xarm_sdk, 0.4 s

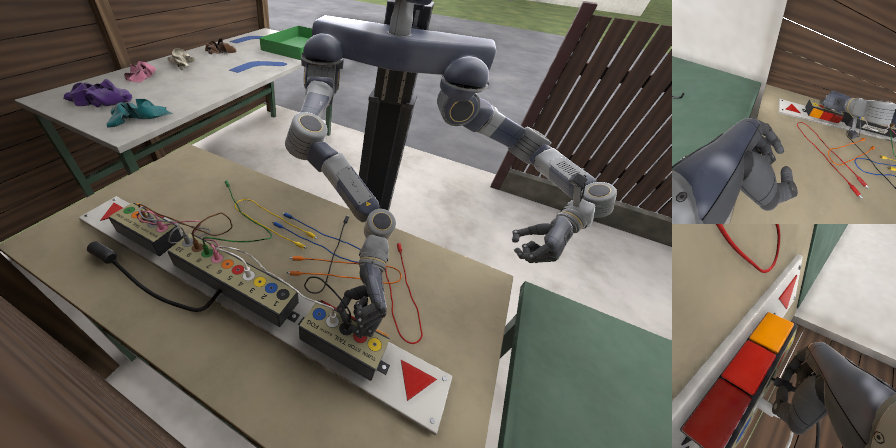R 728 88 872, 76 -52 -39, 52 85 -13, 2, tips 19 34 106, 18 57 108, 6 45 62, -11 43 56, -22 42 51. L 399 425 921, 8 -82 -57, -100 -9 0, 11, tips 17 -28 106, 17 -66 108, 7 -44 74, -10 -40 66, -21 -39 60. Base. Camera 1046 135 1482, -69 -19 -70, -31 95 6
right.set_servo_cartesian([727.6, 87.5, 872.1, -162.1, 65.6, 164.9])
right.set_gripper_position(16)
right.move_thumb(18.5, 34.2, 106.1)
right.move_index(18.5, 56.9, 107.8)
right.move_middle(6.2, 45.2, 62.3)
right.move_ring(-10.5, 43.2, 55.7)
right.move_little(-22.0, 41.6, 50.6)
left.set_servo_cartesian([399.3, 425.2, 920.5, -179.9, -55.1, -84.8])
left.set_gripper_position(100)
left.move_thumb(17.2, -28.4, 106.3)
left.move_index(17.4, -65.6, 107.8)
left.move_middle(6.6, -43.7, 73.7)
left.move_ring(-9.8, -40.3, 66.3)
left.move_little(-21.0, -38.9, 59.6)
base.move(0.0, 0.0, 0.0)

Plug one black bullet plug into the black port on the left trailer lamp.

right.set_servo_cartesian([725.9, 87.8, 865.3, -167.9, 52.1, 158.0])
right.set_gripper_position(0)
right.move_thumb(20.2, 44.6, 101.9)
right.move_index(21.0, 45.3, 101.3)
right.move_middle(6.2, 44.4, 62.9)
right.move_ring(-10.7, 43.5, 55.5)
right.move_little(-21.4, 41.2, 50.7)
left.set_servo_cartesian([400.0, 425.2, 920.2, -180.0, -55.1, -84.6])
left.set_gripper_position(101)
left.move_thumb(16.9, -28.5, 106.1)
left.move_index(16.9, -65.9, 107.6)
left.move_middle(6.6, -44.0, 73.5)
left.move_ring(-9.9, -40.5, 66.3)
left.move_little(-20.7, -38.8, 59.6)
base.move(0.0, -0.1, 0.0)
